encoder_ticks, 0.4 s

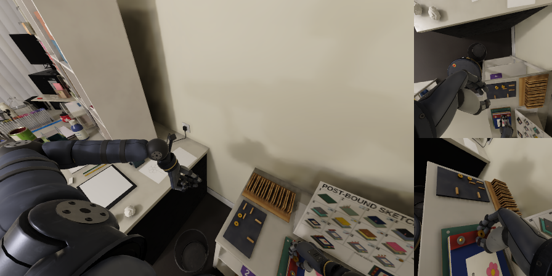R joints 27 59 -74 102 41 -24 12, 406 -223 63, -1 0 -100, 72 70 -1, 12, tips 15 32 124, 24 60 125, 6 60 124, -10 43 56, -22 42 51. L joints 30 83 -48 132 83 -59 156, 388 235 305, 33 -81 -49, 19 -45 87, 17, tips 15 -31 125, 24 -62 126, 6 -63 125, -10 -40 66, -21 -39 60. Torso joints 866. Base. Camera 125 41 808, 67 37 -64, 48 -88 0
2360,2717,1208,3210,2511,1770,2185,12,15,32,124,24,60,125,6,60,124,-10,43,56,-22,42,51,2385,2995,1505,3547,2992,1381,3828,17,15,-31,125,24,-62,126,6,-63,125,-10,-40,66,-21,-39,60,866,0,0,2048

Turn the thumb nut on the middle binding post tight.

2106,2614,1486,3281,2129,1533,2621,0,18,48,119,22,50,122,6,54,122,-11,43,56,-21,41,51,2385,2995,1505,3547,2992,1382,3827,16,16,-32,124,24,-62,126,6,-63,125,-10,-40,66,-21,-39,60,866,0,0,2048
